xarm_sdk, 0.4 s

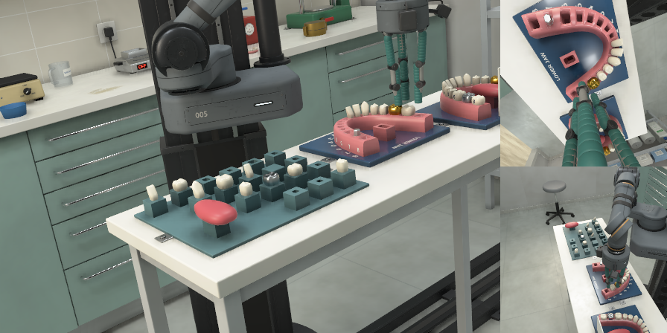R 209 396 49, 0 -1 -100, -67 -74 0, 30. Base. Camera 1458 -62 390, -94 9 -32, 14 98 -14
arm.set_servo_cartesian([209.0, 396.1, 49.2, 179.7, -0.3, -42.1])
arm.set_gripper_position(201)
base.move(0.0, 0.0, 0.0)

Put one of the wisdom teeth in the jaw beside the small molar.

arm.set_servo_cartesian([238.8, 353.6, 66.4, 179.5, -0.4, -29.3])
